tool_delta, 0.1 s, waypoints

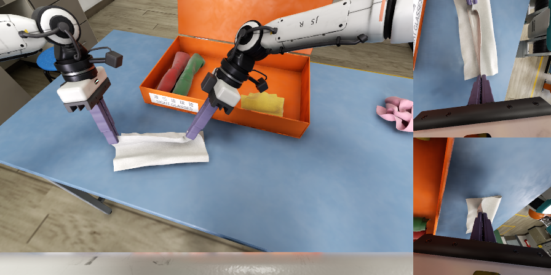R -39 413 304, -52 80 -30, 9 -30 -95, 2. L -245 415 289, 10 95 -29, 9 -30 -95, 2. Base. Head 0 55. Camera 461, 0 82 57, 100 0 0

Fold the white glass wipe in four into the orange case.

R503489505500501500499 L499489505500500500498 B500500500
